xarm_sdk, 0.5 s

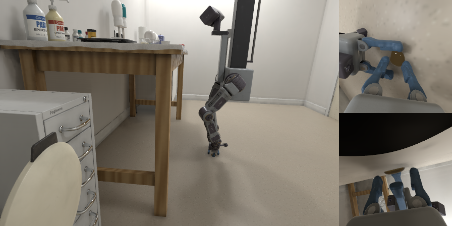R 101 2 19, 5 84 -55, -100 6 0, 60. L 102 16 25, -3 -55 -84, 6 83 -55, 28. Base. Camera 342 1509 765, 8 -96 -28, -100 -9 3
right.set_servo_cartesian([101.1, 1.7, 19.4, 179.7, 57.0, -93.7])
right.set_gripper_position(704)
left.set_servo_cartesian([101.8, 16.0, 24.9, -146.8, 0.2, 176.0])
left.set_gripper_position(325)
base.move(0.0, 0.0, 0.0)

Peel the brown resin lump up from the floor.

right.set_servo_cartesian([100.3, 1.3, 19.4, 179.7, 57.0, -93.8])
left.set_servo_cartesian([101.0, 15.5, 24.9, -146.7, 0.2, 176.1])
left.set_gripper_position(336)
base.move(0.0, 0.1, 0.0)
